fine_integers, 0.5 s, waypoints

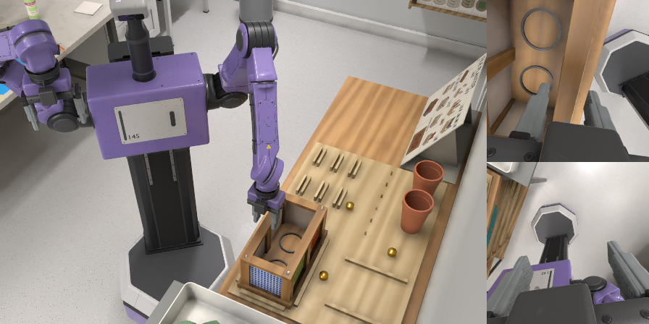R 374 -200 600, 0 0 -100, 0 -100 0, 94. L 434 275 175, 0 0 -100, -62 -78 0, 45. Base. Camera 1416 24 1454, -68 13 -72, 20 98 -1
37444,-19998,60003,-31406,-29,-2,9400,43379,27533,17516,29639,-10384,80,4459,0,0,0

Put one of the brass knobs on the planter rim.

37358,-20034,60024,-31404,-31,-18,9400,43306,27495,25533,29635,-10433,91,4459,4,-1,-11
